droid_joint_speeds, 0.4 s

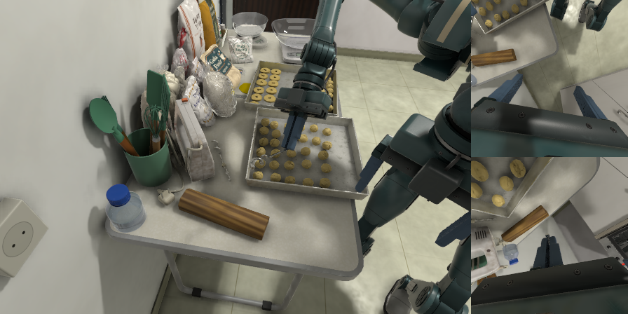R joints 58 111 -81 137 -111 19 37, 371 -346 892, 70 30 -65, -16 95 27, 4. L joints 103 -5 -84 63 -78 98 -108, 465 -100 1010, -2 -5 -100, -4 100 -5, 102. Torso joints 317. Camera 771 -107 1323, -48 -49 -73, -73 69 1

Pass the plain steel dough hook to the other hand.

[-0.03, 0.04, -0.32, -0.08, -0.40, -0.72, -0.41, 1.00, -0.13, 0.12, 0.18, 0.25, 0.12, -0.31, 0.54, 0.56, 0.000]
